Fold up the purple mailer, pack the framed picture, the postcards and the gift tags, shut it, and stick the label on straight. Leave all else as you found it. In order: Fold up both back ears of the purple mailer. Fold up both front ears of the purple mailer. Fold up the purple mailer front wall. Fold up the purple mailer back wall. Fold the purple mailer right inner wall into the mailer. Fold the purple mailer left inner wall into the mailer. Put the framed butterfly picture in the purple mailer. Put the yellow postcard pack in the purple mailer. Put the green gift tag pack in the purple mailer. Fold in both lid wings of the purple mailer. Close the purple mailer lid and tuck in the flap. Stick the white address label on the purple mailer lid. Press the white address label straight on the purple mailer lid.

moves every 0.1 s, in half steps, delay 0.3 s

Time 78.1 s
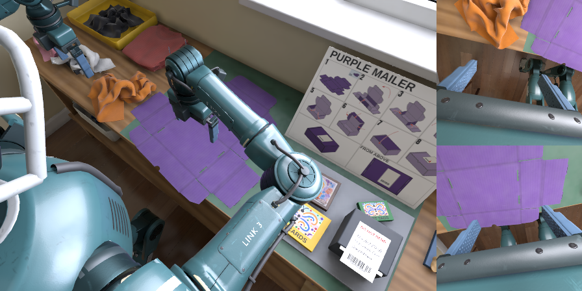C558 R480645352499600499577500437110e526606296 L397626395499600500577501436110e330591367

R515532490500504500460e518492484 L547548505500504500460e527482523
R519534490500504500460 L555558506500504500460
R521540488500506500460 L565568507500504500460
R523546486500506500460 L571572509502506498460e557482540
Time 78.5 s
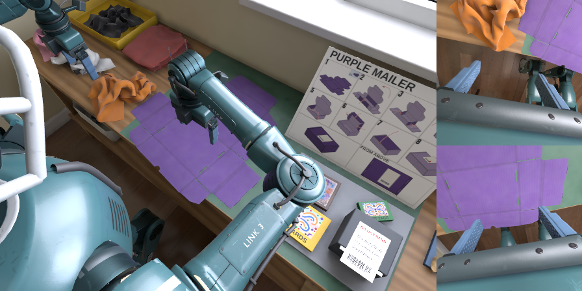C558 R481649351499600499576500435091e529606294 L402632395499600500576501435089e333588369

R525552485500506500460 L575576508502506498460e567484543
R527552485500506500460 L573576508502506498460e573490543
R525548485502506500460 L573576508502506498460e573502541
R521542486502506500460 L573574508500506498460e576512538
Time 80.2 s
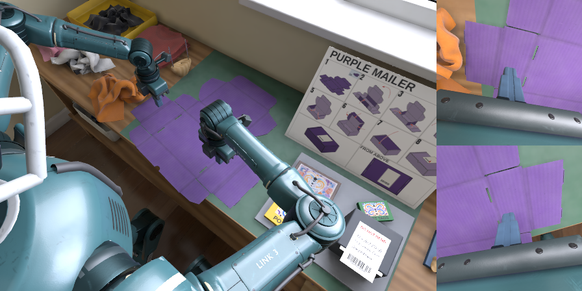C558 R494675343500600500568500427000e536618281 L443675398500600500568500427000e375589389

R508542501 L508546497e523514504
R506536499502498500500 L506540497
R504530500 L504532500
R502526500 L500528498
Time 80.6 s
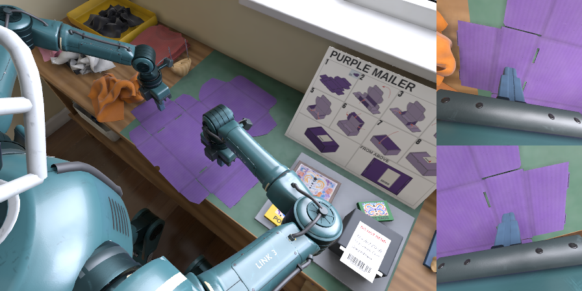C558 R495682343500600500569500427000e535621280 L444682397500600500568500427000e379593390

R502520502 L500520500500498500500
R511516507500498500500 L504514500500496500500
R522516514498494500500 L508514501498494500500
R539514524500490498500 L516514500498490500500
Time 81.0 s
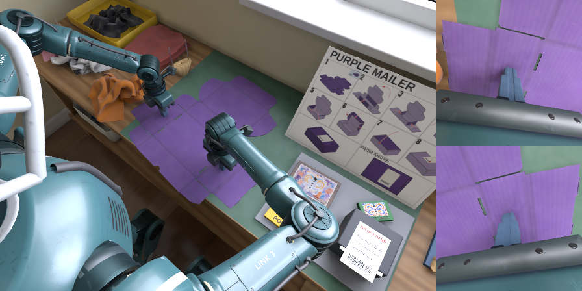C558 R496687343500600500569500428000e535623280 L445688397500600500568500427000e381595390

R554514533500486498500 L524514501500486500500
R562514536500486498500 L528514501500484498500
R558514536502486498500 L528514501500484498500
R547514527502488498500 L524514499500486498500
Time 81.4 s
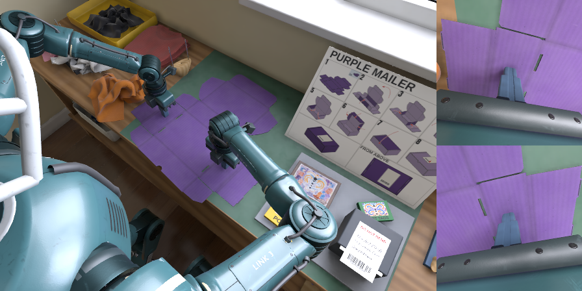C558 R499687345499600500573501431000e534622280 L446688397500600500571500430000e382595390

R534512521502490498500 L520512500500490498500
R521504512 L512502499
R515490506 L506490499
R508468503 L503466506
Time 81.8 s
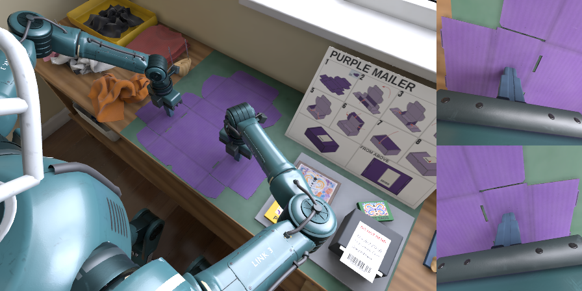C558 R509687352499600500579501439000e534620282 L451688397499600500579501438000e386596390

R511448505 L502446518e490472499
R537456512500502498500 L503452548500502500500e502480500
R567470521500504500500 L504472578500504500500e514494501
R573482525500504500500 L505484588498504500500
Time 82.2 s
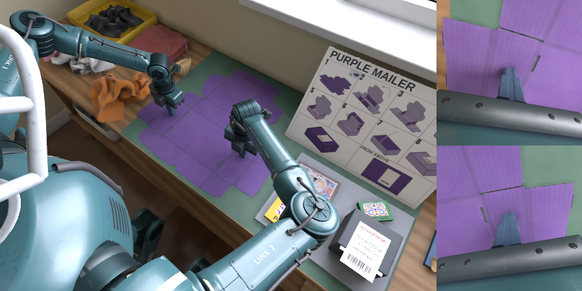C558 R512683353500600500580501441000e535617282 L452684398500600500580500439000e386593390

R569486523500504500500 L505488584500504500500
R556490520 L503490568
R546492515500502500500 L504492554502502500500
R525494509 L503496532
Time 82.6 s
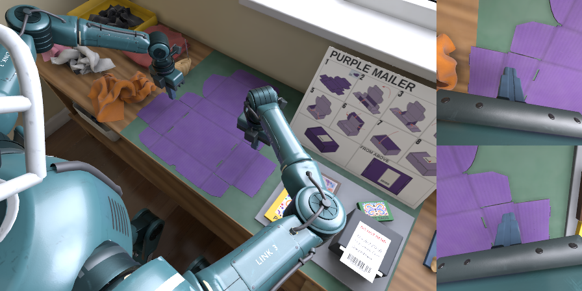C558 R523678357500600500579500439000e536614283 L453678411500600499578500438000e388593390

R510498503 L501498512
L500500500500500500500
hold
R500504500 L500504500
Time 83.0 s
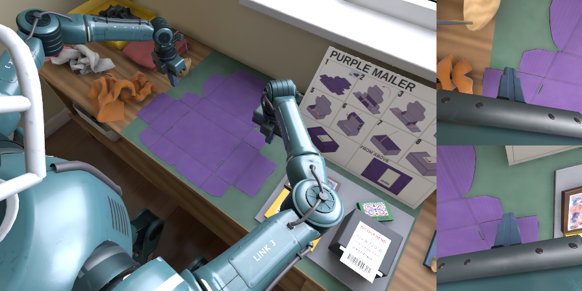C558 R533676360499600500578500438000e534612285 L454677423500600500577500437000e392595390

R500526498 L506526499500502500500
R500548498500502498500 L512548499500504500500
R500554498 L512556499
R498546500 L508546499
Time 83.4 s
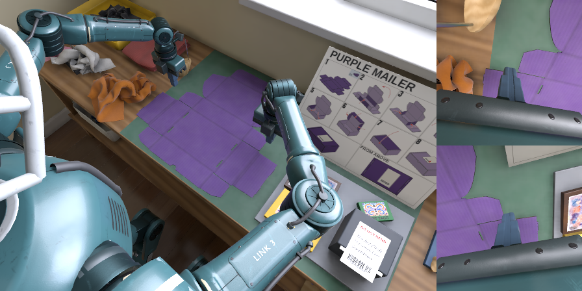C558 R533676360500600500578500438000e534612285 L454677423500600500577500437000e392595390

R498536500 L504536500e514514497
R500528500 L502530498
R500516500 L500516500
hold
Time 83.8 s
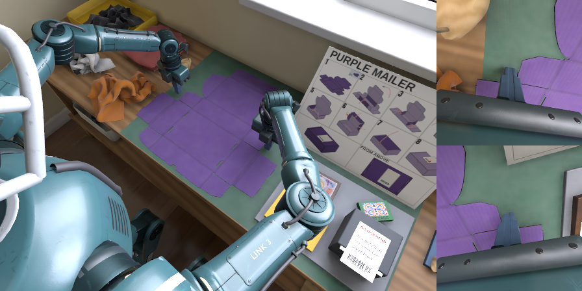C558 R533687360500600500578500437000e533617286 L456688422500600499576500435000e396601389

L500510498500502500500
hold
hold
R494506505 L507508493
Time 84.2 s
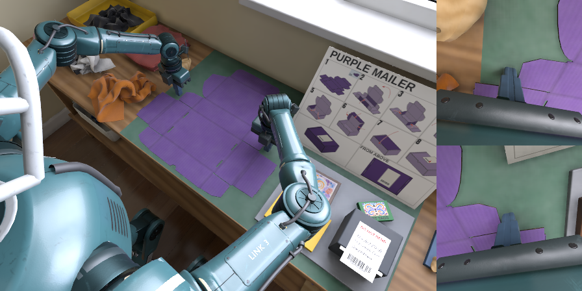C558 R532688360500600500578500437000e532618286 L456690423500600500576500435000e398602389

R487504511 L513506489
R481504514 L518504484
R483502514 L516502484
R489496509498498498500 L511496489502500502500
